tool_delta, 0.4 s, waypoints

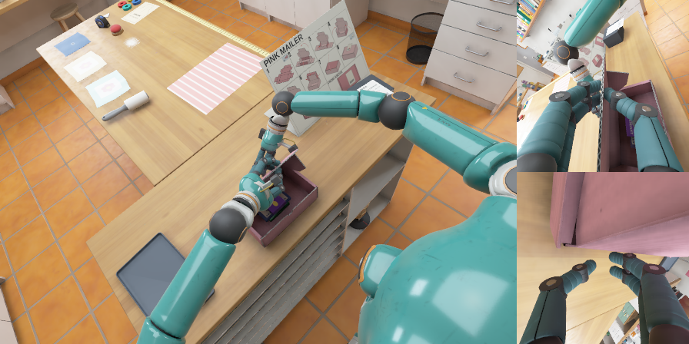R -128 804 549, -40 84 -36, -33 -50 -80, 18, tips 0 -18 146, 12 17 146, -12 17 146. L -68 624 422, 36 44 82, 52 64 -57, 0, tips 0 8 145, 12 -7 146, -12 -5 147. Base. Camera 1697, -15 82 55, 98 18 0

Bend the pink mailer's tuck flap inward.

R500499500501500501501t500501499i500500500m500500500 L497514502520500529500t500483491i500513494m500514493 B500500500
